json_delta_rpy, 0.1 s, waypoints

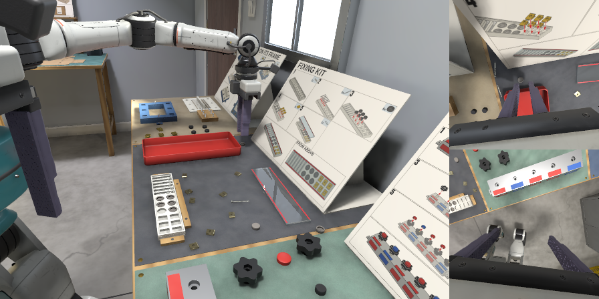R 342 -150 213, 0 0 -100, 0 -100 0, 128. L 494 563 58, -1 -1 -100, 43 -90 0, 24. Base. Camera 567 -304 412, -13 89 -44, 99 16 3

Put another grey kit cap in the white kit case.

{"right": {"position": {"x": 0.0, "y": 0.9, "z": 0.1}}, "left": {"position": {"x": 4.1, "y": 11.4, "z": -6.8}, "rotation": {"roll": 0.7, "pitch": -0.3, "yaw": -0.5}}, "base": {"forward": -0.5, "left": -0.1, "turn_left": 0.0}}
